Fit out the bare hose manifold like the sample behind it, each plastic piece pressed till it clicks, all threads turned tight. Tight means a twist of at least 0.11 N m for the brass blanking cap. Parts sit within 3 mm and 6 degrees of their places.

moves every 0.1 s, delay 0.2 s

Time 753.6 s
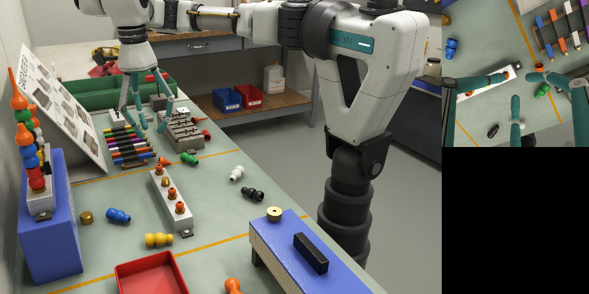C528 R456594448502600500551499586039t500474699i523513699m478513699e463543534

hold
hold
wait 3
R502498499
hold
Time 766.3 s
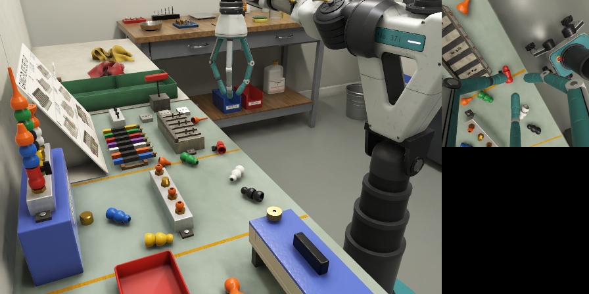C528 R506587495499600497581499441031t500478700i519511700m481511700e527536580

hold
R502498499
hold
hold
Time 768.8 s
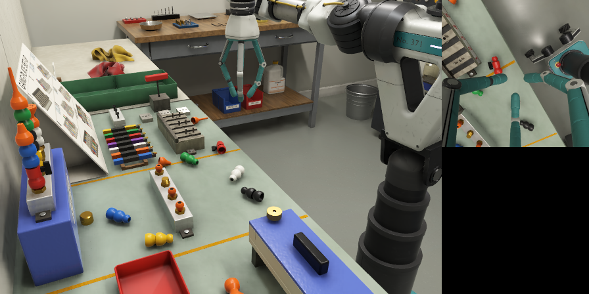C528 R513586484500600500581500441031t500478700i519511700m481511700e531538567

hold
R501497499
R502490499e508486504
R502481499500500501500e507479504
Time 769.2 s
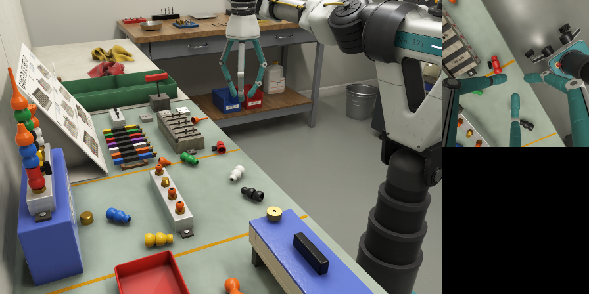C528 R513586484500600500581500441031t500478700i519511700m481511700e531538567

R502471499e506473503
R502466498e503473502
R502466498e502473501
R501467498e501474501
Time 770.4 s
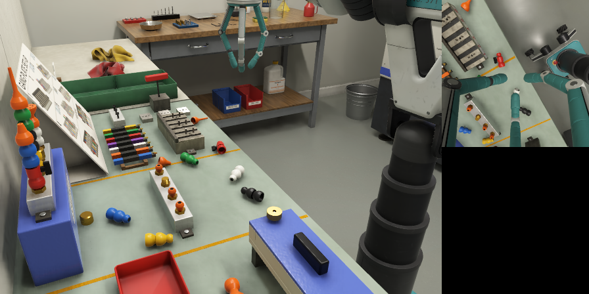C528 R513567484499600500581501441031t500478700i519511700m481511700e529522566

hold
hold
R501499498500500499500
R500501497
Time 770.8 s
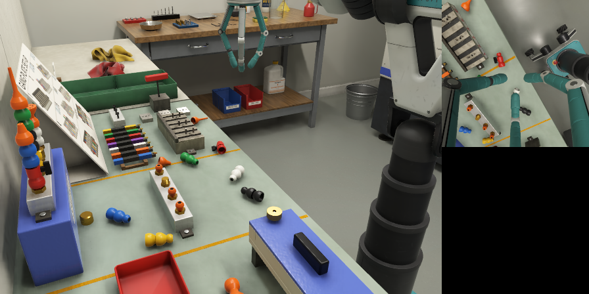C528 R513566484499600500581501441031t500478700i519511700m481511700e529522566

R499503496500501499500
R497505495
R496508494499502500500
R494510493499502500500
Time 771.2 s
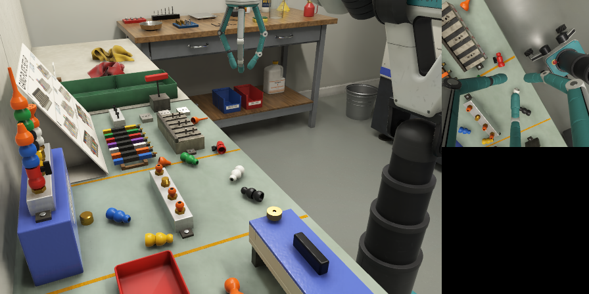C528 R513568484500600500580500441031t500478700i519511700m481511700e529523565

R493513493499503500500
R492515492499503500500e505495503
R491517492499503500500e504495503
R491518492499503499500e504495503
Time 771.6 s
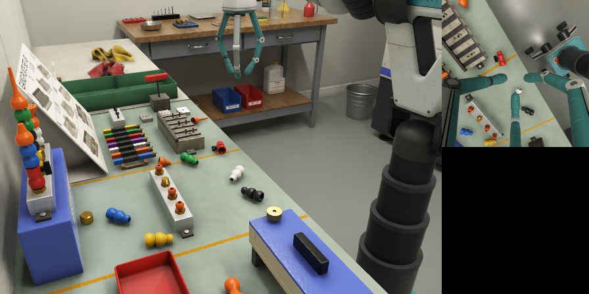C528 R510572482501600499579499439031t500478700i519511700m481511700e529524565

R490519493500503500500
R490520493500503500500
R490521493500503500500
R491521494500503500500
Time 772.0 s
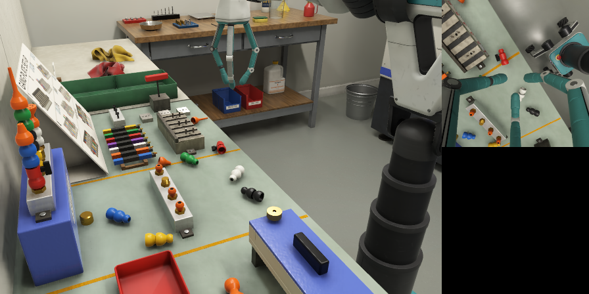C528 R507578480501600498577498436031t500478700i519511700m481511700e528526564

R491520496500503501500e501497502
R491519497e502492503
R492517498501502501500
R493515498501502501500
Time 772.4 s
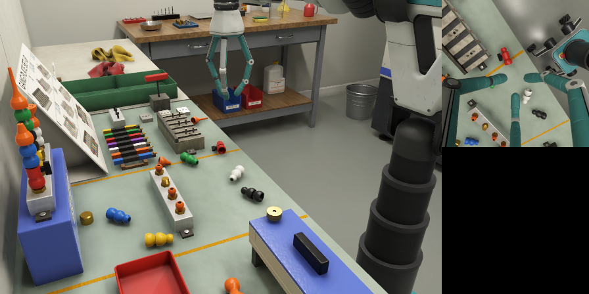C528 R503585479501600499575498434031t500478700i519511700m481511700e527527563

R495514499501502501500e502495503
R495511499
R497508500e503493504
R498506500e503493504
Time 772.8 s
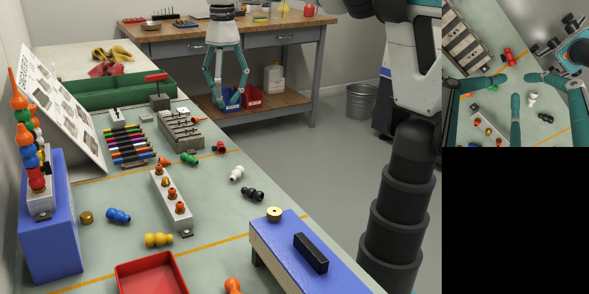C528 R501590479500600499574499432031t500478700i519511700m481511700e526527563

R499503500500501500500
Re502493502
Re502493502
R502499499
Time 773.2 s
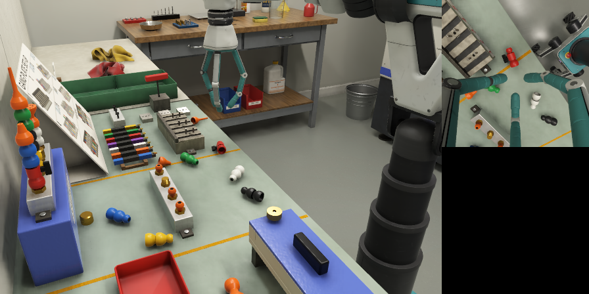C528 R500591479500600500573499432031t500478700i519511700m481511700e526526563

Re502495502
Re502494502
hold
R502502500498497503500t500498500i502501500m498501500
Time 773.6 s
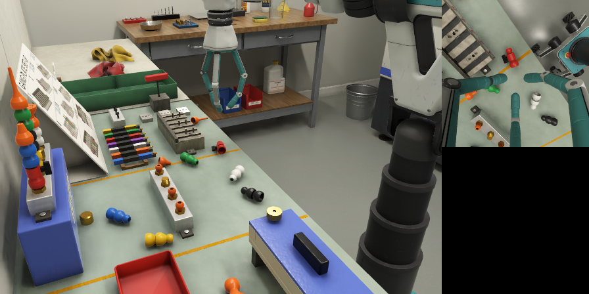C528 R500592479501600500573499432031t500478700i519511700m481511700e526525563

R503509501493492506500
R505523503487486512500t500498500m498501500
R506540505481478518500
R507548506479475522500
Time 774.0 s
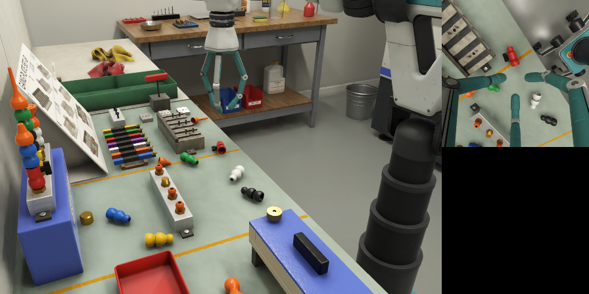C528 R500594479496600494577500436035t500476700i521512700m479512700e531522567

R507547505480475523500
R506537504483479521500
R505525503487485517500
R504514502492490512500
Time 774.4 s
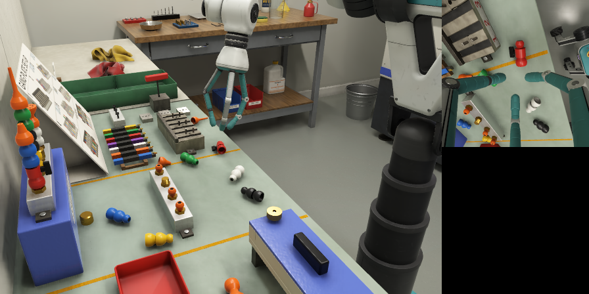C528 R500609479478593471590508457036t500476700i521512700m479512700e550511576

hold
R502502499
hold
hold
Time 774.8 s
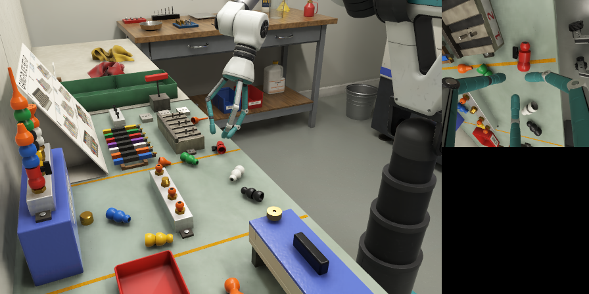C528 R500612479472588463592514464036t500476700i521512700m479512700e555508578

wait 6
R502509498
R502517498
R501523498
R501522499
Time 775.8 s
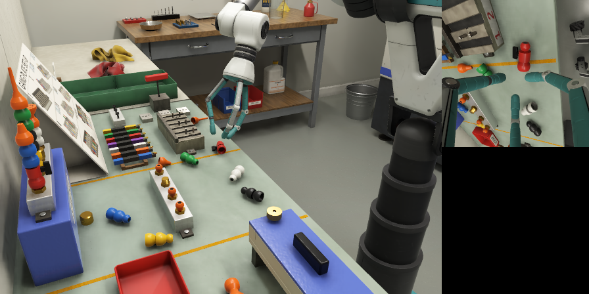C528 R500613479472588463592515464036t500476700i521512700m479512700e554509578

R501519499
R502515499500500500500t500503500i496498500m503499500
R502511499t500506500i495497500m505497500
Ri495497500
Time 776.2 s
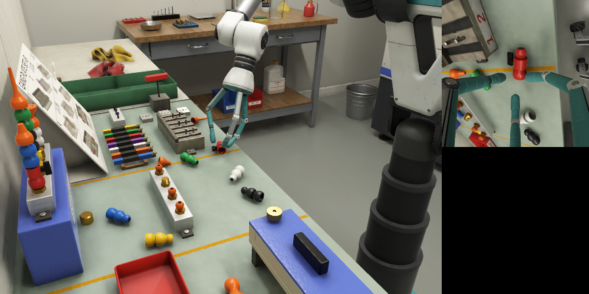C528 R500620479472588462592514464036t500476700i521512700m479512700e551511577

R501503499t500502499i497498499m502498499
Rt500503499i495497498m503498499
R501501499m503498499
Rt500504499
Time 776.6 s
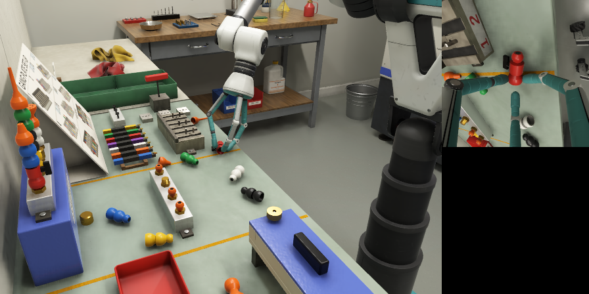C528 R500622479472588462592514464025t500480699i516510700m484509699e550512576

Ri498496500
R501500499501500498500
R498501495505501492500i498496499
R495501491510502484500
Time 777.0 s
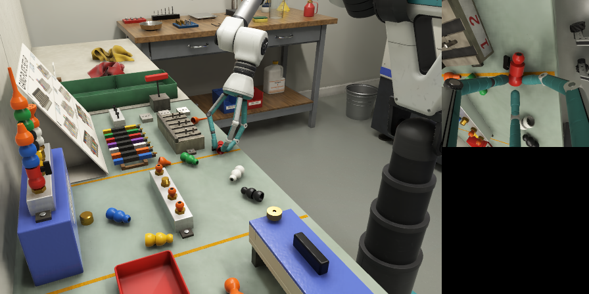C528 R500622479472588462592514464022t500482699i515510700m486507699e550512576

R493501487514503478500
R493501485516502475500
R495502484516502479500
R498502484515501485500
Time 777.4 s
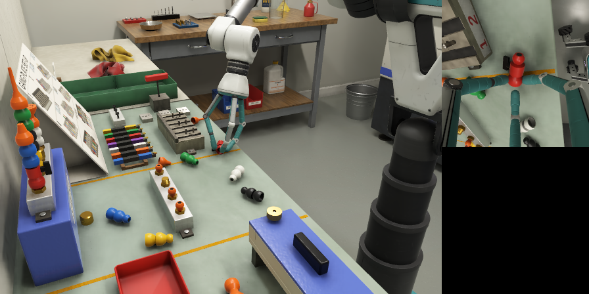C528 R499623478485595472593504463022t500482699i515511699m487507699e539519572

R501503485515501492500
R503503486514500497500
R504504488514500500500
R503504489512500501500
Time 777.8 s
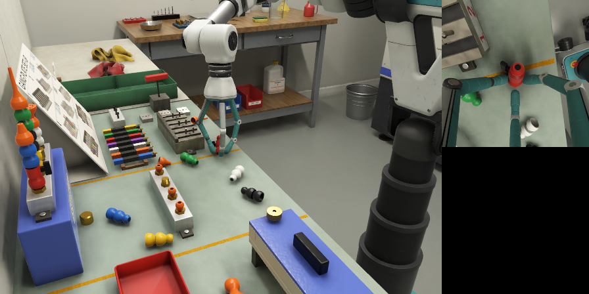C528 R499624474500599487592495462023t500481699i516511699m487507699e526529563

R503502490
R502501492505500501500t500502500i498496499
Rt500501500i499499500
Rt500499500i500501500
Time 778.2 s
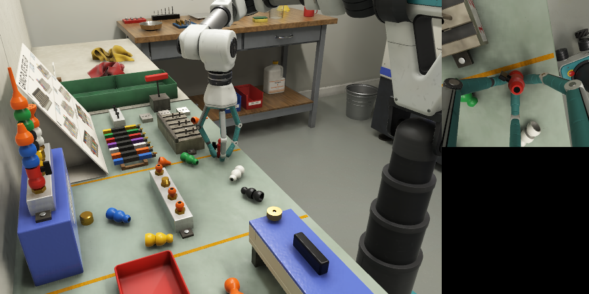C528 R500625472500600499592499461024t500481699i517510699m487507699e520534556

R501500498i500502500m499501500
Rt500498500i501502500m498501500
Rt500498500i502502500m497502500
Rt500494500i505504500m493504500
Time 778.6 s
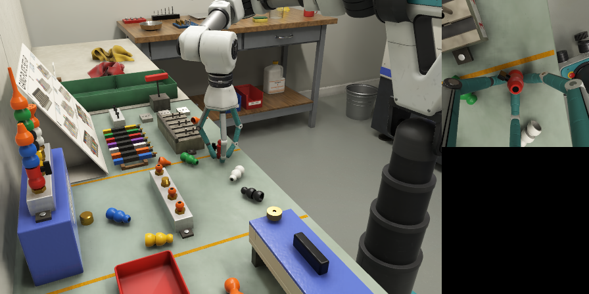C528 R500626471500600500592500461026t500479699i518510699m486508699e519535555

Rt500491500i508505501m492505501
Rt500491500i508505501m493504501
Rt500493500i507504501m495503501
Rt500499500i506503501
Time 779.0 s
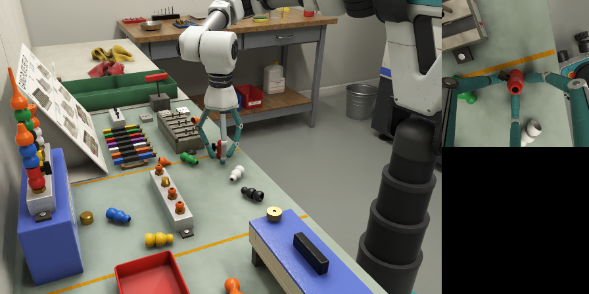C528 R500626471500600500592500461039t500472699i522513699m479512699e519535555

R501499501t500503501m496503501
R501498503
R501497506t500502500m496502501
R501497508t500503499i496497499m503498499
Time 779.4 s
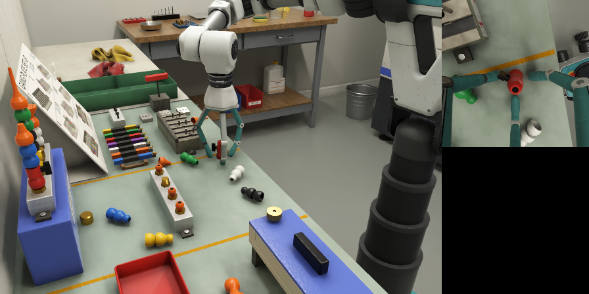C528 R500626471500600500592500461046t500470700i526516699m476514699e519535556

Rt500501500i497498500m501499500
hold
Rt500499500
R501499500
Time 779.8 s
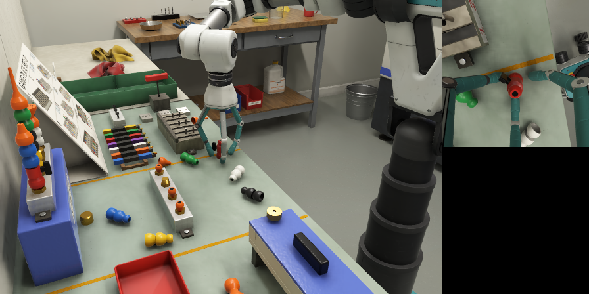C528 R500625473500600500592500461043t500472700i525514699m476514699e520534557

hold
R501499500
hold
hold
R501498500
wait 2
R501499501500485500500
R501499501500470500500
